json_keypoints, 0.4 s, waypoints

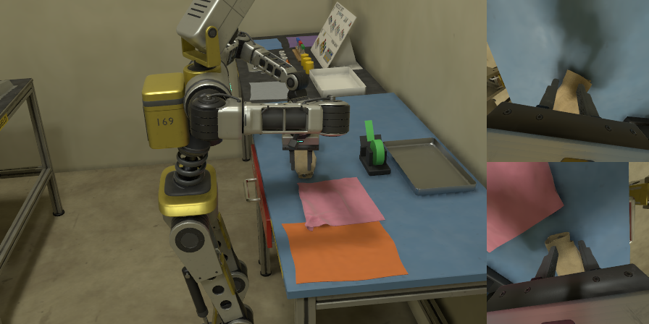R 320 81 914, 2 14 -99, -98 19 0, 40. L 343 265 917, -1 -14 -99, 99 -13 1, 35. Base. Camera 67 -1479 1713, 4 90 -44, 100 -7 -6
{"right": {"points": [317.3, 64.8, 1032.5, 349.3, 75.4, 913.5, 290.4, 86.9, 913.8]}, "left": {"points": [344.0, 281.1, 1035.5, 370.0, 261.1, 916.8, 315.1, 268.0, 916.5]}, "base": [0.0, 0.0, 0.000]}

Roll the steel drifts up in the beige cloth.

{"right": {"points": [316.6, 65.3, 1021.3, 348.6, 75.9, 902.3, 289.7, 87.4, 902.6]}, "left": {"points": [344.8, 278.4, 1022.4, 370.0, 258.8, 903.4, 315.1, 265.8, 903.5]}}
